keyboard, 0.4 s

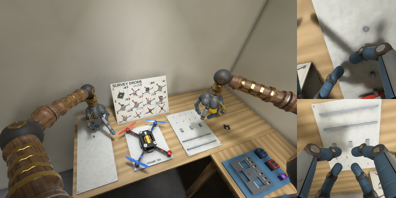R 394 663 599, 0 100 0, -83 0 55, 38, tips 0 -29 179, 29 0 179, 0 29 179, -29 1 179. L -285 821 605, 13 98 -12, -64 0 -77, 24, tips 0 22 163, 146 0 158, 0 -22 163, -148 -1 156. Base. Camera 852, 4 68 74, 100 -6 0

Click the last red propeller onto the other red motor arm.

L> a10 f4 s4 ring 1 0 1
